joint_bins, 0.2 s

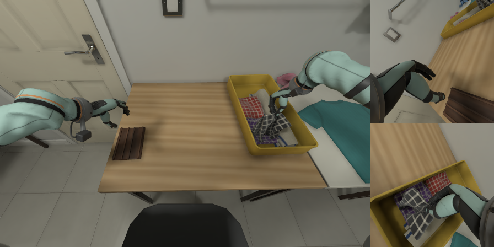R joints 59 79 -48 99 114 -95 42, 485 -355 146, -40 -14 -90, 85 30 -43, 0, tips 13 36 103, 17 47 105, 3 48 104. L joints 32 82 -21 136 79 -65 52, 432 223 182, 15 -8 -99, -85 50 -17, 44, tips 13 -11 105, 18 -67 105, 3 -68 105. Torso joints 233. Base. Head 0 46. Camera 144 0 548, 59 0 -81, 0 -100 0

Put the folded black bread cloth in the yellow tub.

129 121 127 118 124 129 125 0 128 128 128 128 128 128 128 128 128 128 128 128 128 128 128 128 140 128 128 128 128 128 128 128 128 128 128 128 128 128 128 128
